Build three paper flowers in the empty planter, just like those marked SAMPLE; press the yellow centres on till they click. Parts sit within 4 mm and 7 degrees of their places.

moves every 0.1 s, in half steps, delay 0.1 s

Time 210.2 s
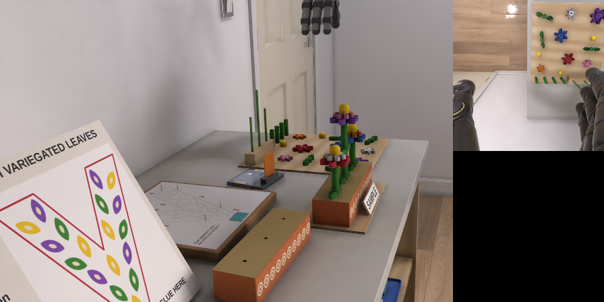C517 R571528637500600500454500411152t500408676i530590678m500590678r470590678e653392589

hold
Ri500503499r500503499
Ri500513494r500513494
Ri500520490r500520490
Ri500528482r500528482
Ri500522485r500522485
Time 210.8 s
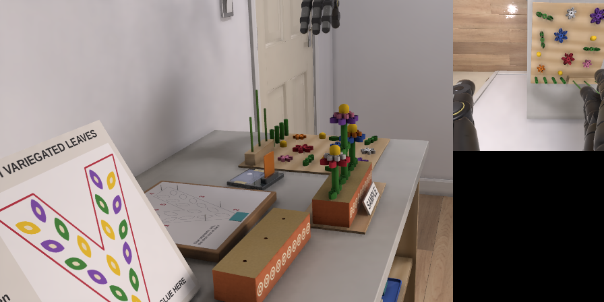C517 R571528637500600500454500411152t500408676i530609669m500590678r470609669e653392589

Ri500515489r500515489
Ri500507494r500507494
hold
hold
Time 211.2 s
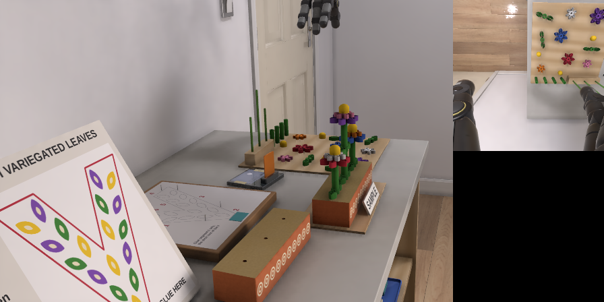C517 R571528637500600500454500411152t500407676i530622660m500590678r470622660e653392589

R500498500t500504500m500497500
R501496497500498500500t500507500m500493500
Rt500510500m500490500
R502504495500498500500t500511500m500490500
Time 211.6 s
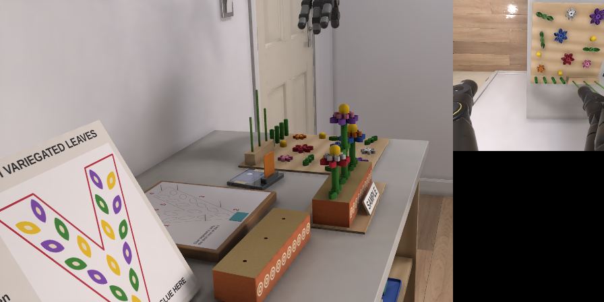C517 R571527636500600500455500411145t500414676i530620661m500583679r470620661e653392589

R502510495498498501500t500510499m500490499
R502514493498496501500t500508499m500489499
R502518495t500506499m500489499
R503522492500498500500t500506500m500490500
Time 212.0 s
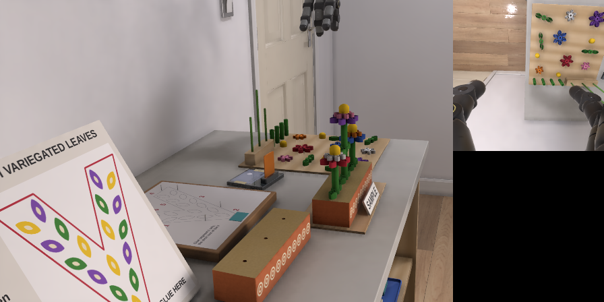C517 R571530635499600500457499410121t500425676i530620661m500569678r470620661e653393589

R503526492500498500500t500507500m500490500
R503528490500496500500t500508500m500489500
R503530490t500508500m500488500
R505534490498498501500t500509500m500488500
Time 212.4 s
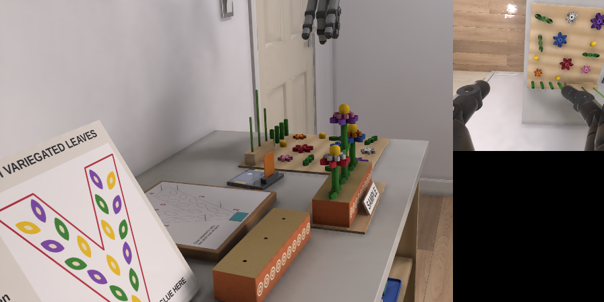C517 R572536633500600499459499409101t500432676i530620661m500557678r470620661e651394591

R505536490498498501500t500509500m500488498
R505538490t500509500m500488493
R503536490500496500500t500509500m500488488
R505536490t500509500m500489485
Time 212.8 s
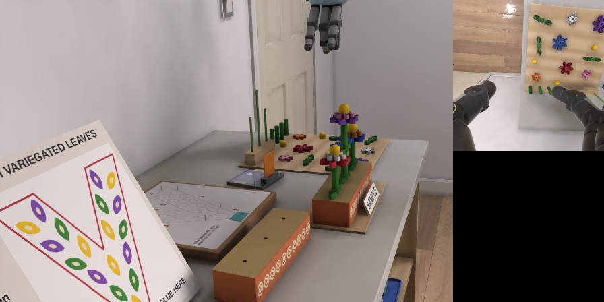C517 R572544631500600499460499408076t500442676i530620661m500541671r470620661e648396594

R505536490t500509500m500490489
R505536490501498502500t500510496m500491494
R502536489499496503500t500511491m500490498
R504536488498496501500t500511486m500494499
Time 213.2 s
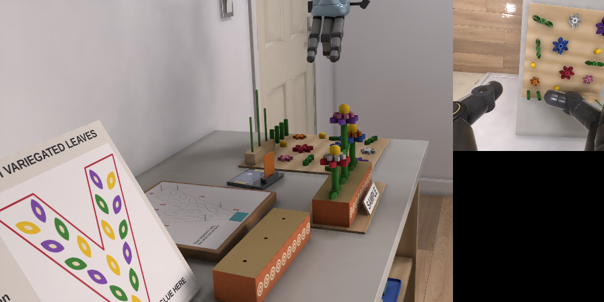C517 R573551629499600498462498407052t500454673i530620661m500529660r470620661e646398597

R505536490t500511485m500495500
R505536490500498500500t500510489m500496500
R505536490500496500500t500509494
R505538490t500507499
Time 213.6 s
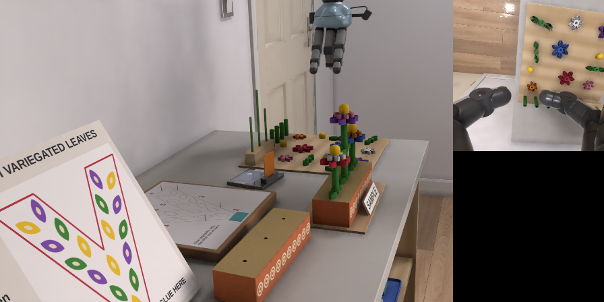C517 R574559627499600498464498407033t500467657i530620661m500523660r470620661e642401600

R505536490500498500500t500506501
R504536488500498500500t500505501
R504536488501496502500t500502500m500499499
R503536490t500503499i500503497m500494498r500503497
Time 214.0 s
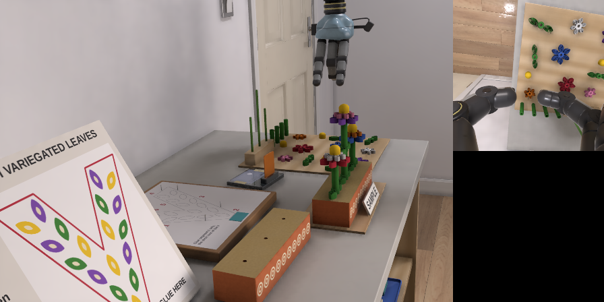C517 R575567625499600497466497406026t500473658i530620661m500522660r470620661e639404603

R505536490498498501500t500501500i500505496m500500501r500505496
R505536490498498501500t500501500m500499500
R505536490t500502500m500503501
R505536490500496500500i500504496r500504496
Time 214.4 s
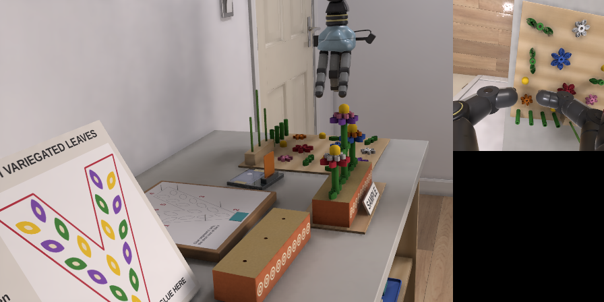C517 R575574623499600497467496406023t500474658i530622659m500520660r470622659e635407605

R505536490t500502500
R503536492500498500500
R503536490500498500500i500504496r500504496
R503538490500496500500r500503497
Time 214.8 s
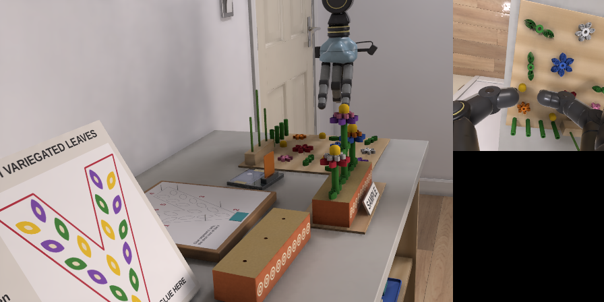C517 R576582621499600496469496405023t500475658i530621660m500522660r470621660e630411608

R503538490
R505538491498498501500
R503536492
R503536492500498500500r500503497
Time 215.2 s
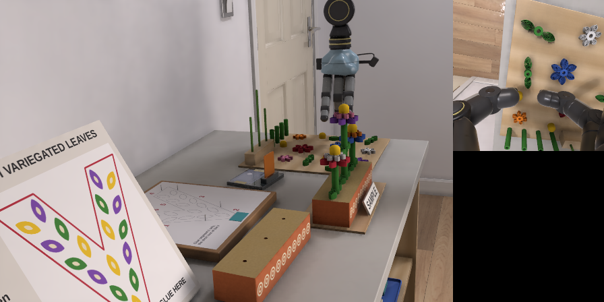C517 R577590619499600495471495404023t500476658i530622660m500522660r470621661e625416611

R502534493501496502500
R502530493500496500500
R503526497r500503497
R501524497500498500500
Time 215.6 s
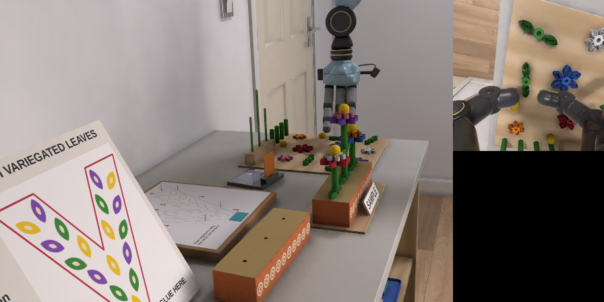C517 R577596618499600495473495404023t500476658i530622660m500522660r470619662e621420612

R500522496498496501500r500503497
R501518497r500503497
R500512500r500503497
R500508500501498502500r500503497
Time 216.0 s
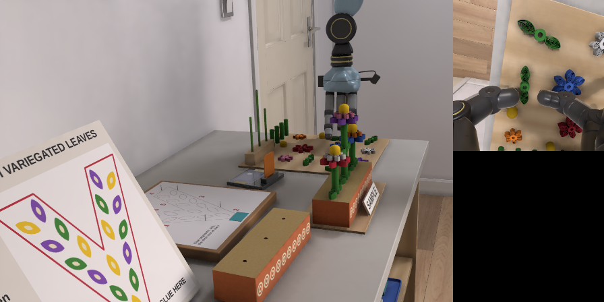C517 R577600617499600494475494403023t500476658i530622660m500522660r470617664e619423614

R500506500r500504496
R503504501500498500500
Rr500506495
hold
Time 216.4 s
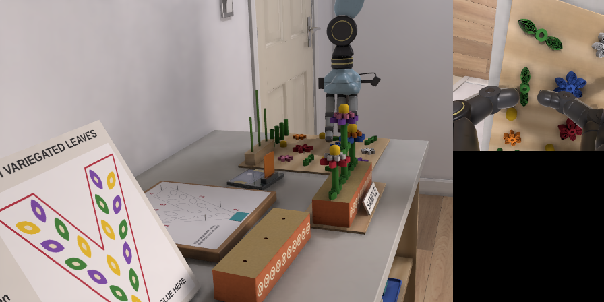C517 R577601617499600495476494403023t500476658i530622660m500522660r470616665e618424614

hold
R500502500r500505496
R498506501r500505496
R499508503r500505496
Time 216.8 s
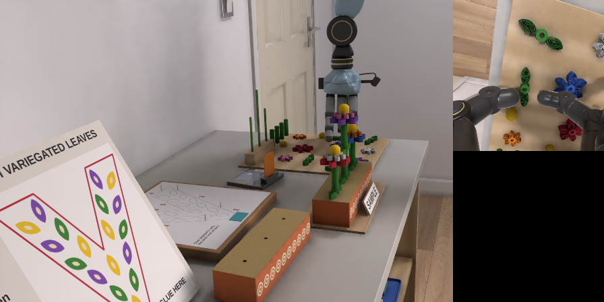C517 R577602617499600495476494403023t500476658i530622660m500522660r470620661e618424614

R501508502r500504496
R501508504r500503497
R501510502
R499510503
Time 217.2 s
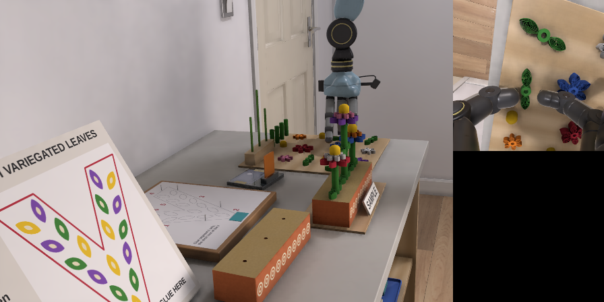C517 R577603618499600495476494403023t500476658i530622660m500522660r470624657e617426615

R499510503
R501508502
R500508500
R500506500
